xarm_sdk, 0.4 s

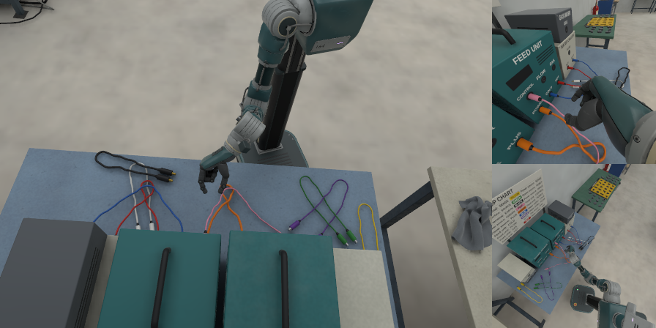R 456 -497 205, 61 -18 -77, -29 -96 -1, 18, tips 15 24 124, 15 70 126, 6 43 74, -10 40 66, -22 39 60. Base. Camera 853 -593 1108, -44 21 -87, 31 95 8
arm.set_servo_cartesian([455.6, -497.2, 205.4, -179.5, -39.5, -17.5])
arm.set_gripper_position(156)
arm.move_thumb(14.7, 24.0, 124.2)
arm.move_index(15.2, 70.0, 125.8)
arm.move_middle(6.2, 43.2, 73.9)
arm.move_ring(-10.1, 39.7, 66.1)
arm.move_little(-21.6, 38.8, 59.7)
base.move(0.0, 0.0, 0.0)

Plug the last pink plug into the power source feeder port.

arm.set_servo_cartesian([488.2, -441.8, 182.2, -179.9, -37.7, -2.2])
arm.set_gripper_position(155)
arm.move_thumb(14.3, 23.3, 124.2)
arm.move_index(15.1, 70.3, 125.8)
arm.move_middle(6.1, 43.1, 74.0)
arm.move_ring(-10.1, 40.0, 65.5)
arm.move_little(-21.4, 38.7, 59.7)
base.move(0.2, 0.0, 0.0)
